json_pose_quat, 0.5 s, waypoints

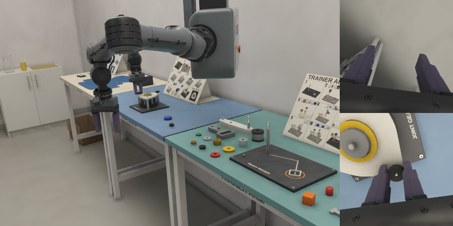R 567 -526 95, 0 0 -100, 84 55 0, 24. L 379 340 172, 0 0 -100, 100 -1 0, 67. Base. Camera -188 1470 601, 26 -92 -30, -97 -25 -7
{"right": {"position": [0.567, -0.526, 0.095], "rotation": [0.001, -0.474, -0.880, 0.001], "gripper": 0.024}, "left": {"position": [0.379, 0.340, 0.172], "rotation": [0.001, 0.710, 0.705, 0.000], "gripper": 0.067}, "base": [0.000, 0.000, 0.000]}

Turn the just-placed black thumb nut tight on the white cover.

{"right": {"rotation": [0.001, -0.512, -0.859, 0.001], "gripper": 0.035}}
